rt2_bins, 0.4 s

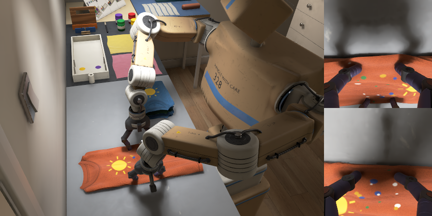R 427 -68 779, 2 11 -99, -99 16 0, 55, tips 0 -36 146, 0 35 147. L 452 73 778, -6 -34 -94, 99 -17 0, 55, tips 0 36 146, 0 -35 147. Base. Camera 664 611 1584, -33 -69 -65, -91 41 4

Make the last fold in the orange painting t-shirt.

0 127 128 127 128 128 128 138 128 127 129 128 129 128 129 128 127 128 128 128 141 128 128 128 128 128 128 128 128 128
